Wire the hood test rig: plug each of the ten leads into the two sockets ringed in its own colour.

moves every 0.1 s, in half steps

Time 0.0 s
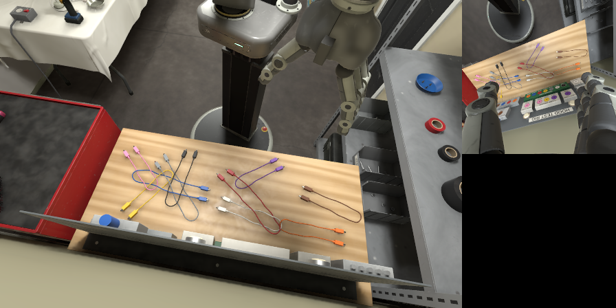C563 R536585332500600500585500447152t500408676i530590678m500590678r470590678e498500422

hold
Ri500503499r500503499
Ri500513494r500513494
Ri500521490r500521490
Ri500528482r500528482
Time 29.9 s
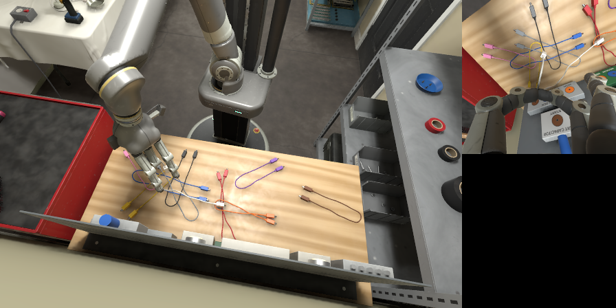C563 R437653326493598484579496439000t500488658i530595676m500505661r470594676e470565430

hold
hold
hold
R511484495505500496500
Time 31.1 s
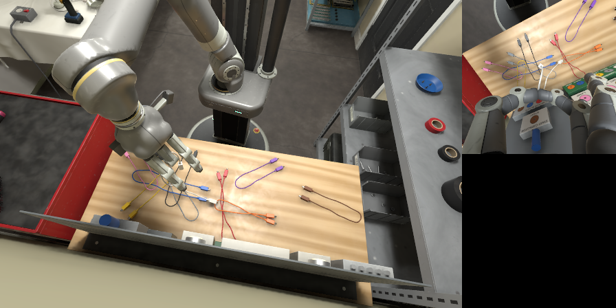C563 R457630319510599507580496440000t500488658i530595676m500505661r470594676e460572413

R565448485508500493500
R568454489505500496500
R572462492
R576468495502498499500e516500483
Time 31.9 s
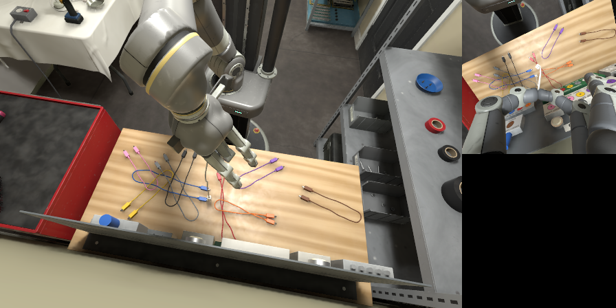C563 R490615317513598512581496441000t500488658i530595676m500505661r470594676e468572403

R581500506
R582508510
R581516512
R577524515500498500500e511496503
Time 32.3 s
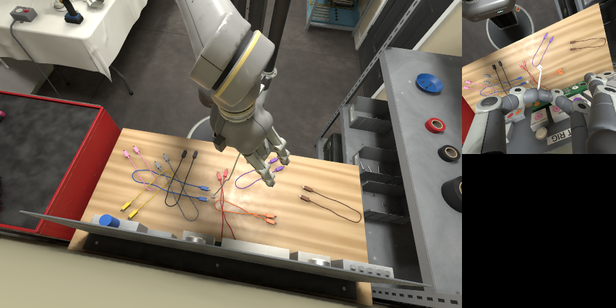C563 R509617319513598512581496441000t500488658i530595676m500505661r470594676e474570403

R573530516
R568540518
R564546521498500499500
R560550520494498502500
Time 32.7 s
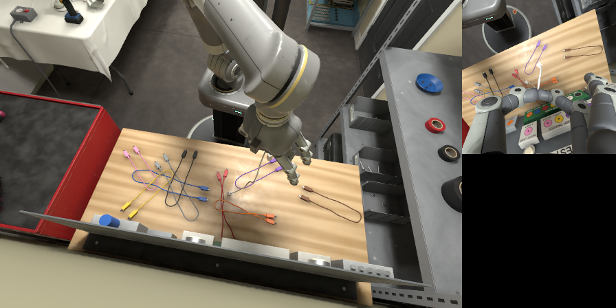C563 R524625323512599512581497442000t500488658i530595676m500505661r470594676e476569405

R557552519492498502500
R559556518492500502500
R557558519491500505500
R555558517491500505500
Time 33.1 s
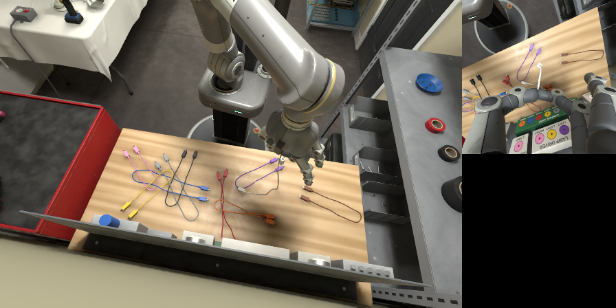C563 R537638327509599506582497443000t500488658i530595676m500505661r470594676e481567407

R554558515489500505500
R552560514489500505500e513500496
R553560516489500505500
R554560515489500505500
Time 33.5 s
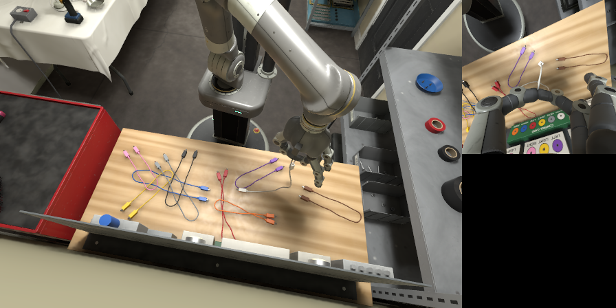C563 R549652330504600499582496443000t500488658i530595676m500505661r470594676e485567406

R556558513489498505500
R555560511491498505500
R555560511491500505500
R557558511491500505500
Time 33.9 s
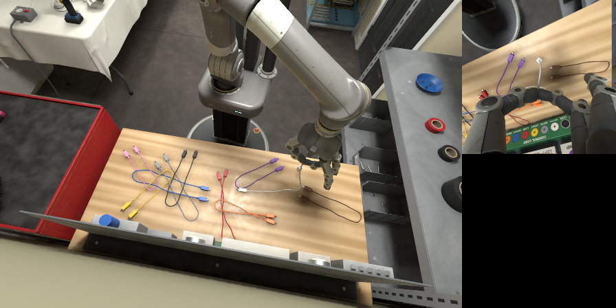C563 R561665333499600492582497443000t500488658i530595676m500505661r470594676e489569399

R559556510493500504500
R559558510492500502500
R559558508492498502500
R560554507494498502500
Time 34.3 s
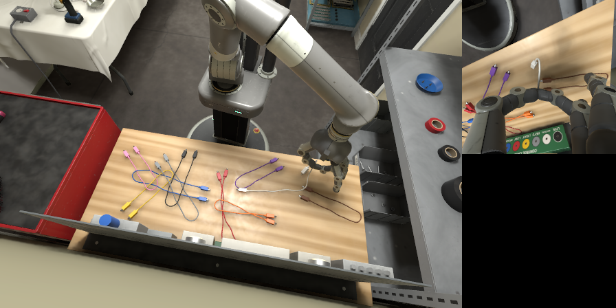C563 R575678335495599487583497444000t500488658i530595676m500505661r470594676e498574389

R562552505494498502500e542532450
R562552505
R564550506496500501500
R570544503496498501500
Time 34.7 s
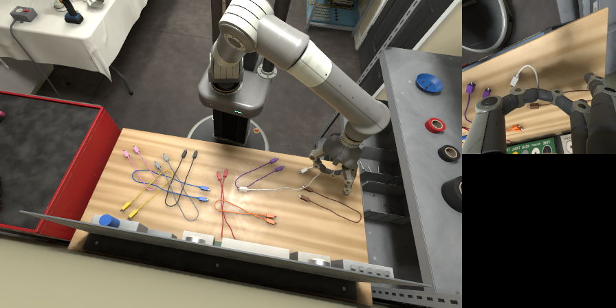C563 R589690336494599484583497444000t500488658i530595676m500505661r470594676e509582379

R570538503
R552534501
R533530499
R515518500499498498500
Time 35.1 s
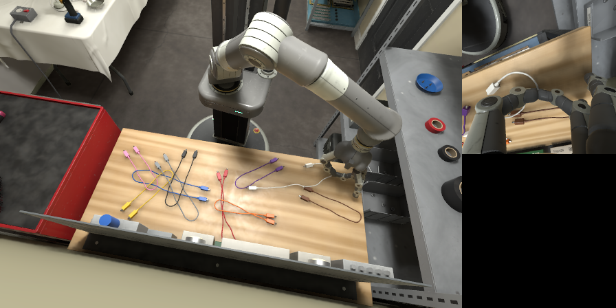C563 R601698336493598484584497445000t500488658i530595676m500505661r470594676e519589373

hold
hold
hold
R500500500
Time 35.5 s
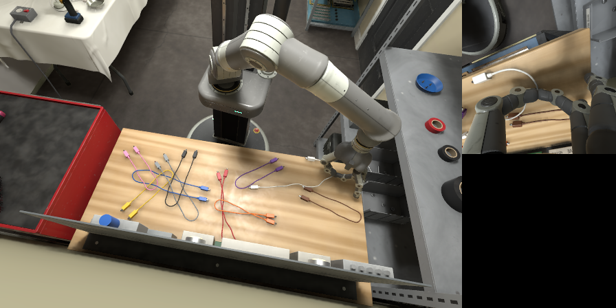C563 R601699336494598483584496446000t500488658i530595676m500505661r470594676e519589373

R499502498500496500500
R498502494500488500500
R499504488500478500500
R497508484500468500500
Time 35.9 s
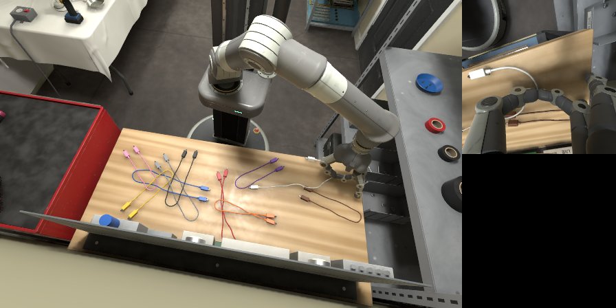C563 R601699335496598483589496454000t500488658i530595676m500505661r470594676e518590372

R497510482500464500500t500521484i500499500m500466471
R495512483500464500500e480512483
R496512487501468502500t500522483m500465469
R497512488501474502500
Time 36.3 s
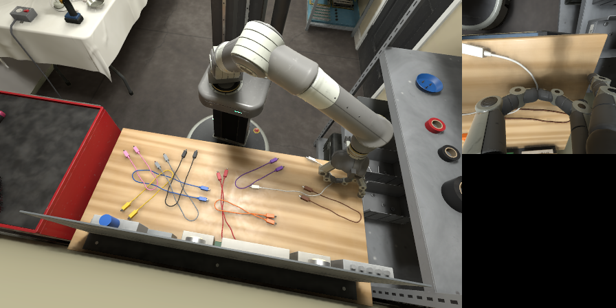C563 R600700330502598482597494478000t500488658i530599674m500505661r470594676e514591370

R498510494501482504500
hold
R499508502499496504500i500494503
R499508502
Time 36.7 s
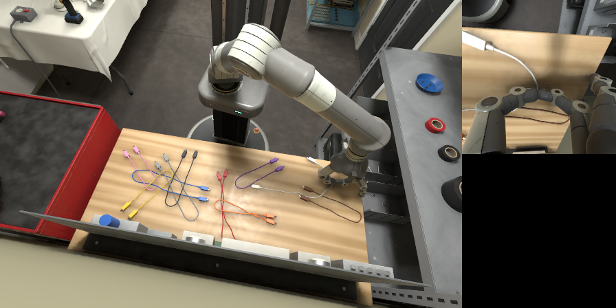C563 R600701329504598482599493485000t500488658i530600673m500505661r470594676e512592369

hold
hold
R500500500500500500500
hold
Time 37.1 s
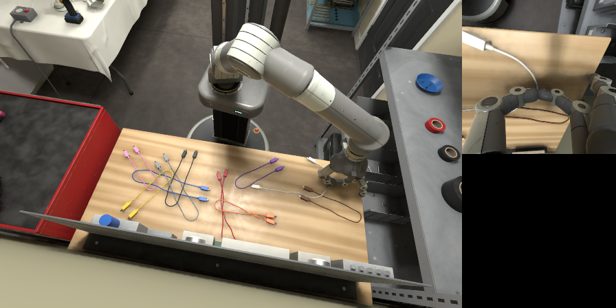C563 R601701329506598482599492485000t500488658i530599674m500505661r470594676e511591369

hold
hold
R500500500500500500500
hold
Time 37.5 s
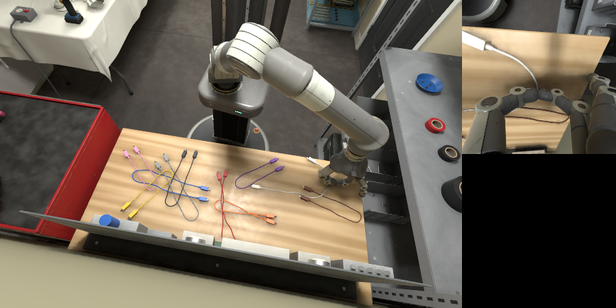C563 R601701329506598482599491485000t500488658i530597675m500505661r470594676e511591369

hold
hold
hold
Rt500519485i500501500m500469473r500503499
Rt500504493i500506497m500490488r500514492
